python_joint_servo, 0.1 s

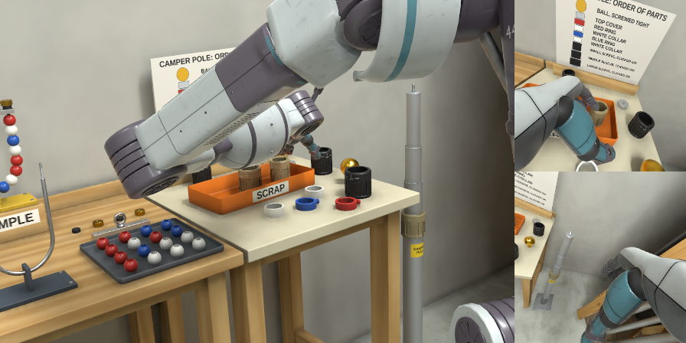R joints 7 106 9 134 70 -56 58, 540 -364 1165, 0 0 -100, 100 0 0, 119, tips 21 -14 152, 30 130 154, 6 130 155. L joints 57 46 -62 110 7 -65 128, 764 154 929, 50 -50 -71, -70 -72 1, 54, tips 22 -7 153, 22 -109 155, 9 -55 92. Torso joints 526. Camera -815 522 1367, 95 -15 -29, -18 -98 -7
right.servo_j([0.116, 1.848, 0.165, 2.338, 1.220, -0.971, 1.013])
right.gripper.move(0.119)
right.move_thumb(0.021, -0.014, 0.152)
right.move_index(0.030, 0.130, 0.154)
right.move_middle(0.006, 0.130, 0.155)
left.servo_j([0.997, 0.808, -1.074, 1.922, 0.117, -1.127, 2.242])
left.gripper.move(0.054)
left.move_thumb(0.022, -0.007, 0.153)
left.move_index(0.022, -0.109, 0.155)
left.move_middle(0.009, -0.055, 0.092)
torso.move(0.526)

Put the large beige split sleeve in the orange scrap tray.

right.servo_j([0.113, 1.846, 0.164, 2.337, 1.219, -0.968, 1.012])
left.servo_j([1.011, 0.703, -1.104, 1.914, 0.080, -1.191, 2.232])
left.gripper.move(0.055)
